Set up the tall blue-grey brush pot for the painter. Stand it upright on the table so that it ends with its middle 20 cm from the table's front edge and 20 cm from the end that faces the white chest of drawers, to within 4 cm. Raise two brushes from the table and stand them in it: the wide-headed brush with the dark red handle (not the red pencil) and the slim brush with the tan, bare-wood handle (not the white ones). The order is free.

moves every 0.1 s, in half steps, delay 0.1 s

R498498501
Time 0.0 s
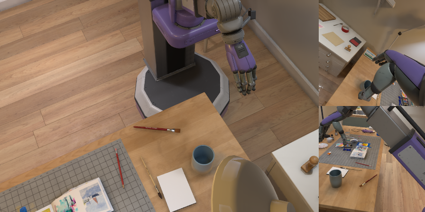C560 R552733411500600500545500411093t515490622i521603619m504605623r487605619l472601598e533698454

R498500501
hold
Re500500500
Re498498501
Re501498502
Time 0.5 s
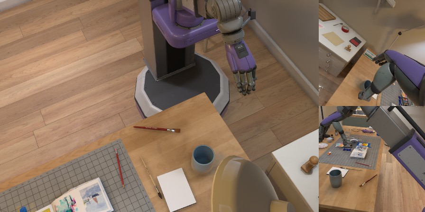C560 R552733411500600500545500411093t515490622i521603619m504605623r487605619l472601598e533698454

Re498498501
Re500498500
Re501498502
Re501498502
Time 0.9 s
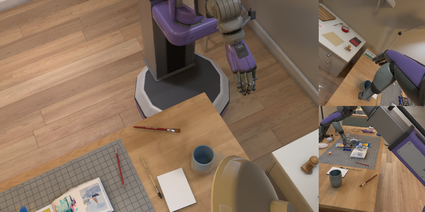C560 R552733411500600500545500410093t515490622i521603619m504605623r487605619l472601598e533698454

R500500500e501496502
Re499496503
R498500501e499498503
Re498498501
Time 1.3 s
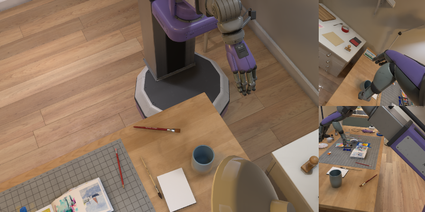C560 R552733411500600500545500410093t515490622i521603619m504605623r487605619l472601598e533697455

Re499494503
Re499494503
Re499496503
Re499494503
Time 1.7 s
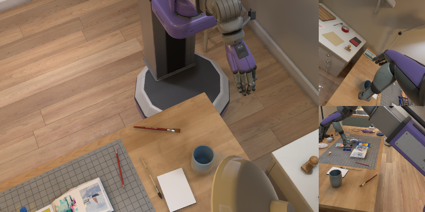C560 R552733411500600500545500411093t515490622i521603619m504605623r487605619l472601598e533696455

Re499494503
Re499494503
Re499494503
Re499494503
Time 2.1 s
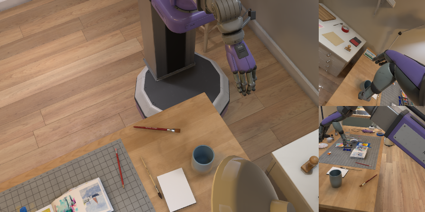C560 R552733411500600500545500411093t515490622i521603619m504605623r487605619l472601598e533695456

Re499494503
Re499494503
Re500492504
Re500492504
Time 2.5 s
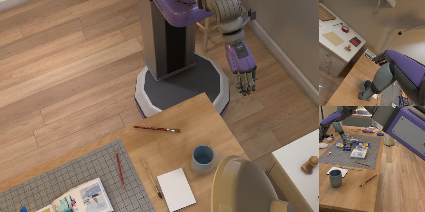C560 R552733411500600500545500410093t515490622i521603619m504605623r487605619l472601598e532693457

Re500492504
Re499494503
Re499492503
R498498501e498492504
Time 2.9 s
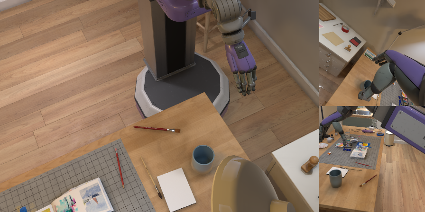C560 R552733411500600500545500411093t515490622i521603619m504605623r487605619l472601598e532692457

Re499494503
Re501496502
hold
R498496501e501496502
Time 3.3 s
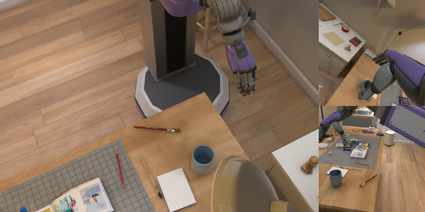C560 R552733411500600500545500410093t515490622i521603619m504605623r487605619l472601598e532691458

Re499494503
hold
hold
hold
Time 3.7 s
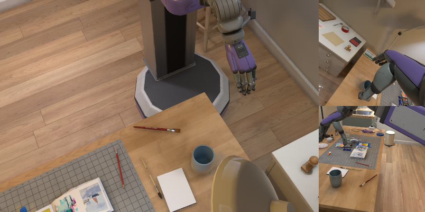C560 R552733411500600500545500410093t515490622i521603619m504605623r487605619l472601598e532691458

hold
R490514487500508500500
R478534471500516500500
R467556457500526500500
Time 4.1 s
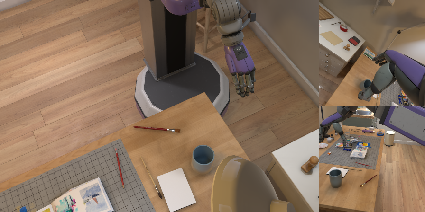C560 R550737408500600500539500408093t515490622i521603619m504605623r487605619l472601598e532693456

R463570450497534499500
R461580447497536499500
R459584448498538501500
R460586449498538501500
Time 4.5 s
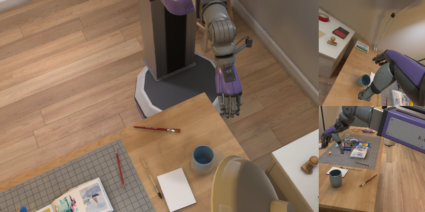C560 R542754397501600500514500401093t515490622i521603619m504605623r487605619l472602598e530707448

R461586451498538501500
R462588453498538501500
R463588454498538501500
R463590454498538501500
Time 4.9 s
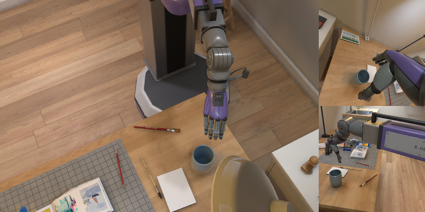C560 R534773386501600500486500401093t515490622i521603619m504605623r487605619l472602598e530722439

R464592456498538501500
R466592460498536501500
R469588465501534502500
R477572474501528502500
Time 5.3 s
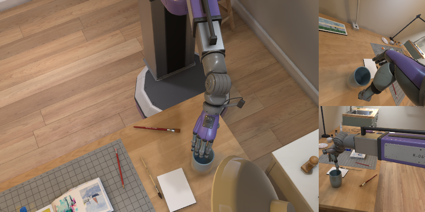C560 R527793377501600500461500408093t515490622i521603619m504605623r487605619l472602598e531739429

R488550484498520501500
R494526494498510501500
hold
hold
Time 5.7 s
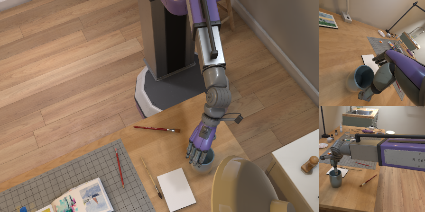C560 R525800375500600500452500412093t515490622i521603619m504605623r487605619l472602598e532745426

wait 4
R498496501
hold
hold
hold
R500516500
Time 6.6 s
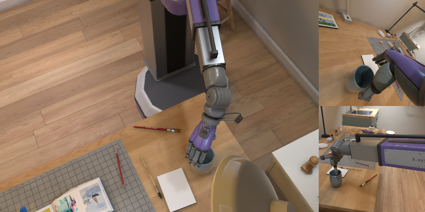C560 R525800375500600500452500412093t515490622i521603619m504605623r487605619l472602598e532745426

R502534499
R502546499
R500548500
R498544501
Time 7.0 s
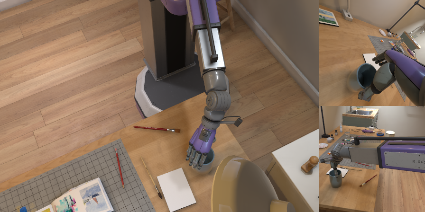C560 R525808375500600500452500412093t515490622i521603619m504605623r487605619l472602598e532753425

R498534501t500502500i500499501m500498500r500498500l500499501
R498520501t500505500i500496501m500495500r500495500l500497502
R499508503t500508500i500492502m500492500r500492500l500494503
Rt500510500i500490503m500490500r500490500l500493504
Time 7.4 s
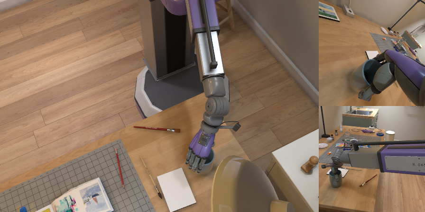C560 R525814375500600500452500412093t515493622i521601620m504602623r488602620l472600600e532757425

Rt500511500i500493502m500489500r500489500l501492504
Rt500511500m500488500r500489500l501493503
Rt500499500i500504499m500489500r500489500l501493503
Rt501514501i499493502m500499500r500501500l500499500
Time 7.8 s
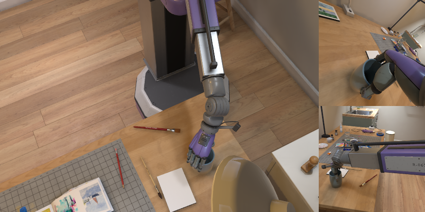C560 R525814375500600500452500412080t515499622i522597621m504591623r488589620l472590604e532757425

Rt501530499i499485503m500496500r500504500
Rt502543494i499477503m500493499
Ri499480502m500491499
Rt503542493i499479502m500490499r500499500
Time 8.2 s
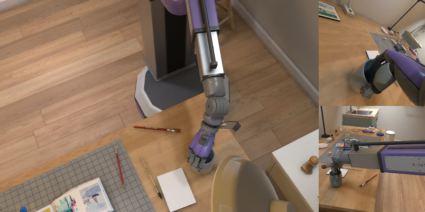C560 R525814375500600500452500412076t515501622i521594622m504590623r488591620l472590604e532757425

Ri499480502l500499500
R497496499i499483502
R497480499
R497464502
R492460514
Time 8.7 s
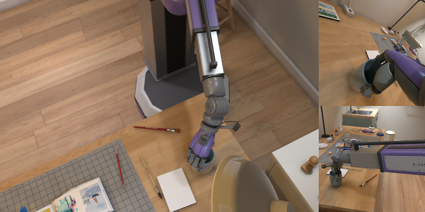C560 R525812375500600500452500412076t515501623i521595622m503590623r488590620l472589604e532754425

R486466520
R489480516
hold
hold
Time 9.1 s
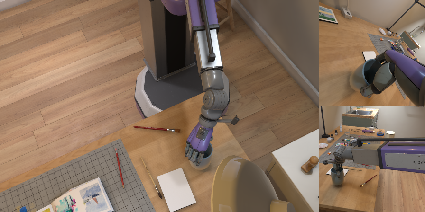C560 R523807378500600500453500412076t515501623i521595622m503590623r488590620l472589604e530751428

hold
R493496511500508500500
R481496523500514500500t502542492i499480502m501490499
R471496536500522500500
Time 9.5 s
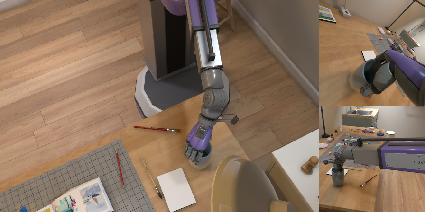C560 R521807380500600500448500415076t515501623i521595622m504590623r488590620l472589604e530751430

R462496546500528500500
R459498552500530500500
R460502550500530500500
R466518541501526502500
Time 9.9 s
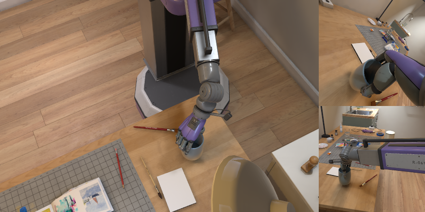C560 R513807390501600499431500428076t515501623i521594622m504590623r488590620l472589604e527751437

R476532531501518502500
R489530516501510502500
R496522505
R498510501
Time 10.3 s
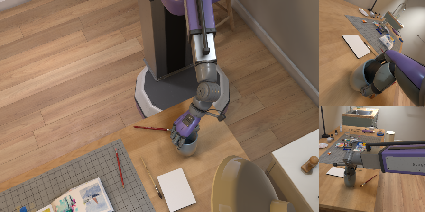C560 R510814394500600500425500434076t514501623i521594622m504590623r488590620l472589604e527756439

hold
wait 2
R500502500t501521499i499490502m500495500
Rt501500500i500499500m500499500
Rt500499500i500501500m500501500r500501500
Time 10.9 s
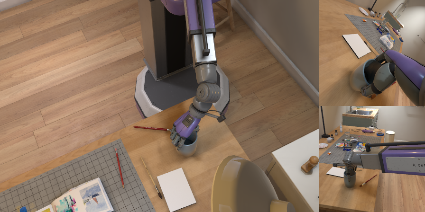C560 R510814393500600500425500434077t515501623i521596621m504591623r488590620l472589604e526756438

R499502503m500501500l500501500
Rt500501500m500502500r500502500l500502499
Rt499500500i500499500r500502500
R501492502t500492499i500506498m500509500r500509500l500508496
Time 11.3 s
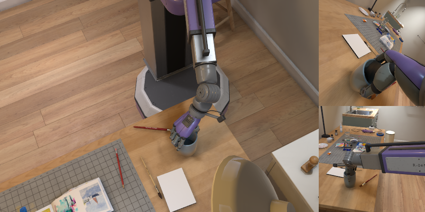C560 R510814394500600500425500434082t515498623i522598621m504592623r488591620l472590604e526756439

R501478502t500488499i499507498m500512500r500513500l500509496
R500462500t500491499i499507497m500511500r500510500l500506497
R498448501t500497500i500502499
R498448501t500501500r500503499l500501500
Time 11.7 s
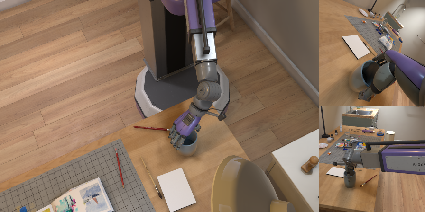C560 R510809394499600500425500434093t515488622i521605619m504604623r487603620l472598600e526750439

R500456500t500502500
R500472500
Rr500501500l500502499
hold
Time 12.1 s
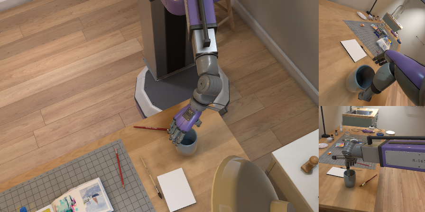C560 R510801394500600500425500434093t515490622i522604619m504605623r487605619l472599600e526745439

Rl500502499
hold
Ri499500500m500499500
Ri498500500m500488501r500493502l500499501
Ri496499500m500458493r500466502l501484506
Ri495499500m501445481r501443488l504457504
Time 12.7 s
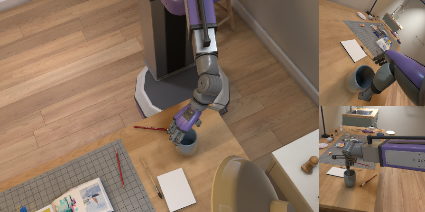C560 R510801394500600500425500434093t515490622i520604619m504598624r487602620l472601599e527745439

Rm502448469r503438466l508439484
Rr504458458l508450470
Rm502489486r503481469l506473473
Rm500495492l503491482
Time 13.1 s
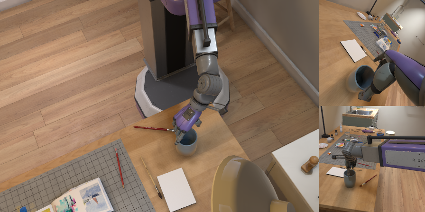C560 R510801394500600500425500434067t515490622i516603619m506540595r490534587l479537584e527745439

Rm500497493r500499495l502498496
R490500495499502498500t500505500i500497501l502498494
R475500482499504498500t500508500i499494502r500500499
R456504466500508500500t500511500i499491502
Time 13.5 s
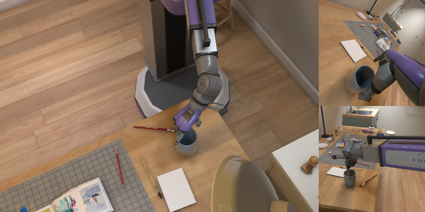C560 R509801393500600500424500435062t515492622i516602619m506536587r491532579l481533573e525746437

R440512450500512500500t500510500i499492502l501500499
R427520441500512500500t500510495i500492501
R423526439500512500500t500511488i500492495
R426530439500514500500t500510487i500490489
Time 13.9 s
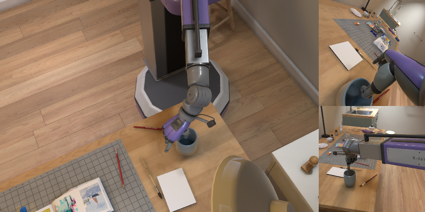C560 R495804382500600500419501441043t515506620i515591621m506536587r491532578l481532571e514749423

R427534441498514501500t501509489i501490485
R428540443498514501500t502509493i502490488
R435546446498516501500t502510495i502490493
R449546458498514501500t501510497i501489498
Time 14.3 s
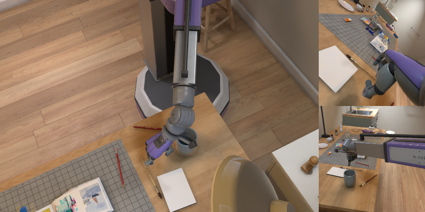C560 R480813369501600500414501450024t517518606i516578606m506536587r491532578l481532571e503757408

R468542475498510501500t500504498i500494499
R484530489t500504500i500495500
Rt500503500i500496500
hold
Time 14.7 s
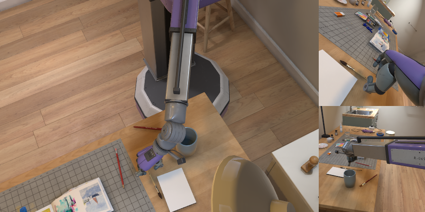C560 R474821363501600500411500455013t517525604i517570605m506536587r491532578l481532571e500763404

R501498502t500500499i500498499r500499499
Rt501506497i502491496m501499497r500499497l501500498
R500506500500498500500t500501500i500499500m501500500r500500499l501500500
R499518498500492500500t501503499i501495498m500500499r500500499l501500499
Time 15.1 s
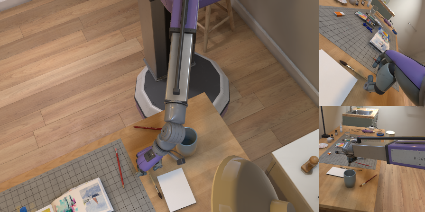C560 R474821363500600500411500455006t517529603i518564604m506536585r491531577l482532570e500764404

R496536498501488502500t500498502i499504502m500501502r500500501l500501501
R496550498500490500500
R499552498500492500500
R500542500t500499500
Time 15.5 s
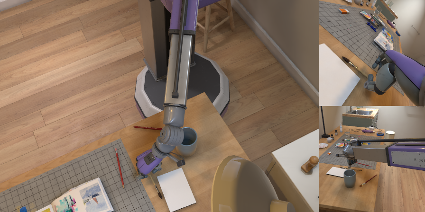C560 R474830363500600500414500449008t518529604i518566605m507536587r491531578l481533570e498773404

R501530502
R499522503
R498512501
hold
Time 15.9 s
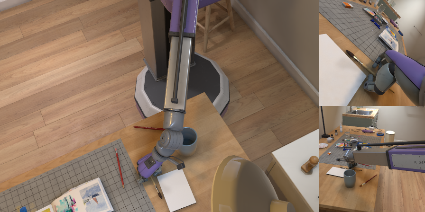C560 R474836363500600500415500448008t518528604i518566605m507536587r491531578l481533570e498777404

R501504502
hold
Ri500502501
Rt500503500i500498501
R501504502t500505500i500496500
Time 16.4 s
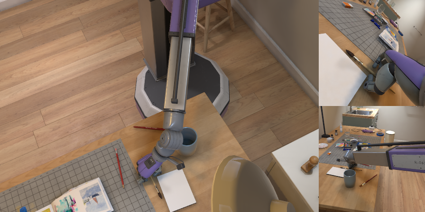C560 R473836363500600500415500448008t518528604i518566604m507536587r491531578l481533570e498777404

hold
R501506502i501496500
Rt500502500i501496500
hold
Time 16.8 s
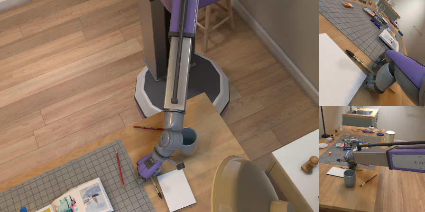C560 R473836363500600500415500448002t518533604i519562604m507536587r491531578l481533570e498777404

Rt500502500i500496500
Rt500503500i500496500
Rt500503501
Rt500503501i500496500
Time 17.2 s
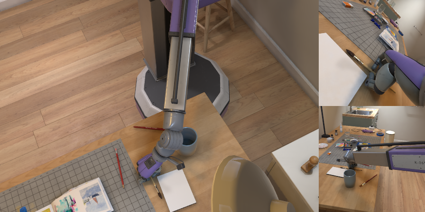C560 R474837363500600500415500448000t517535603i519557603m507536587r491531578l481533570e498777404

Rt500501501i500501501
Rt501506497i501494497m500499498r500500498l501499499
Rt502513492i503488492m500498496r500499496l501499497
Rt503517489i504484488m500498496l502499496
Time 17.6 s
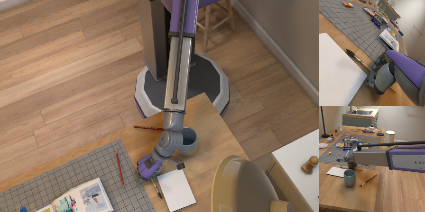C560 R474837363500600500415500448000t518538603i519556602m507536586r491531577l482532570e498778404

Rt502516490i503486490m500498496r500499496
Rt502519489i503485490m500498496r500499496l502500496
Rt502519488i503485489m500498496r500499496l501500496
R500502500m500499496r500499496
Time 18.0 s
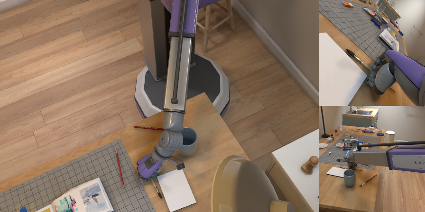C560 R474837363500600500415500448000t518539603i520554602m507533581r492530573l483531565e498777404

Rm500499496r500499496l501499496
R500498500m500499496r500499496l501500496
R500490500m500499496r500499496
R500478500m500499496r500499496l500500497
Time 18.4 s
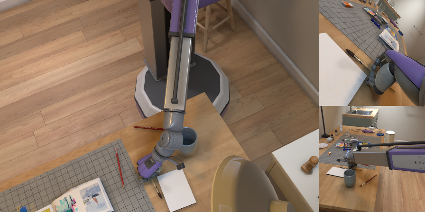C560 R474836363500600500415500448000t518539603i520554602m507532576r492529569l483531560e498777404

R501464502i503484488m500500496r500500496
R501456502
R501452502
R498460501t503518486m500501498r500500497
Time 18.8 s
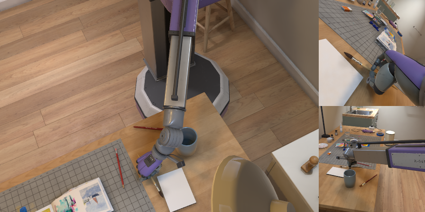C560 R474829363500600500415500448000t518539604i520554603m507532572r492528565l483531557e498769404

R498478501
hold
hold
R501496502494498494500
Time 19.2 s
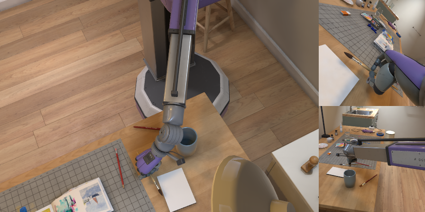C560 R473825363500600500415500448000t518539604i520554603m507533570r492528564l483531557e498767404

R499490503487496487500
R499484505480494479500
R500478507477492474500
R502470511475492471500
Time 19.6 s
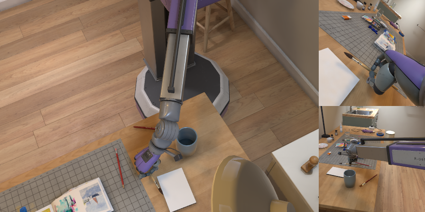C560 R474823363511599490417504445000t518539604i520554603m507533570r492528564l483531557e492765411

R505464513475492471500
R508456516473492470500
R510450517473492470500
R514442520474492472500
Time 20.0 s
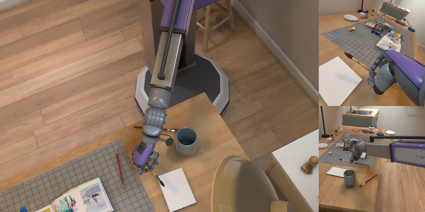C560 R476815365533591474422511438000t518539604i520554603m507533570r492528564l483531557e484760423

R518438522475490471500
R525432527474490469500
R527426530473492470500
R535422535473492470500
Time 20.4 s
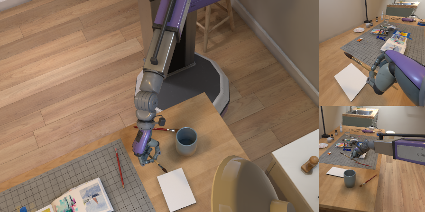C560 R481801369553575461429514431000t518539604i520554603m507533570r492528564l483531557e480754435

R540422539474490469500
R546424545474490469500
R550430549473490470500
R552442552473490470500
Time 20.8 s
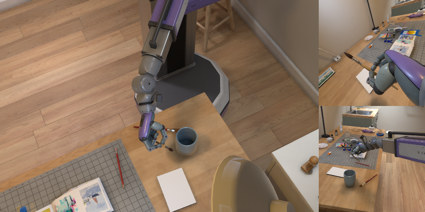C560 R491784378569554452436515424000t518539604i520554603m507533570r492528564l483531557e481749449

R552456552474490469500
R549474550474490469500
R542494547474490469500
R533508536474490469500
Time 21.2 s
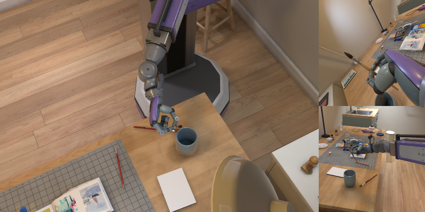C560 R501775388581529449444513418000t518539604i520554603m507533570r492528564l483531557e484754461

R526518528473490470500
R517524520474490472500
R508524514476490472500
R504518507481492476500
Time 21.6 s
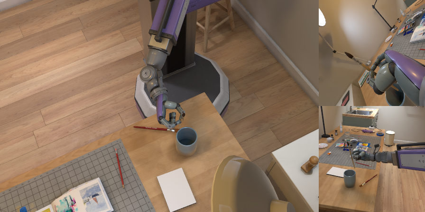C560 R506778394588501452452508412000t518539604i520554603m507533570r492528564l483531557e484770463

R501512502485494483500
R501506502492496491500
R500502500
hold
